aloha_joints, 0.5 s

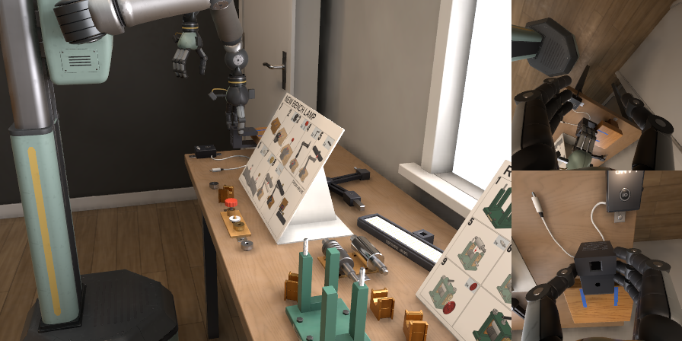R joints 104 4 -123 90 -59 13 86, 522 -2 107, 1 0 -100, 0 100 0, 50, tips 0 -35 145, 23 33 146, 0 33 146, -23 33 146. L joints 133 55 -125 132 -76 19 12, 405 273 260, -1 0 -100, 86 51 -1, 75, tips 0 48 145, 23 -45 147, 0 -45 147, -23 -45 147. Torso joints 727. Base. Camera 181 -1601 557, 23 91 -35, 97 -24 0
[2.329, 0.958, -2.176, 2.296, -1.332, 0.337, 0.212, 0.60, 0.000, 0.048, 0.145, 0.023, -0.045, 0.147, 0.000, -0.045, 0.147, -0.023, -0.045, 0.147, 1.820, 0.074, -2.138, 1.574, -1.023, 0.232, 1.498, 0.40, 0.000, -0.035, 0.145, 0.023, 0.033, 0.146, 0.000, 0.033, 0.146, -0.023, 0.033, 0.146, 0.727, 0.000, 0.000, 0.000]

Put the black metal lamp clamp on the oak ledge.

[2.329, 0.959, -2.176, 2.298, -1.332, 0.337, 0.213, 0.61, 0.000, 0.048, 0.145, 0.023, -0.046, 0.147, 0.000, -0.047, 0.147, -0.023, -0.046, 0.147, 1.821, 0.071, -2.140, 1.554, -1.024, 0.238, 1.485, 0.28, 0.000, -0.009, 0.137, 0.023, 0.018, 0.143, 0.000, 0.018, 0.143, -0.023, 0.018, 0.143, 0.727, 0.000, 0.000, 0.000]
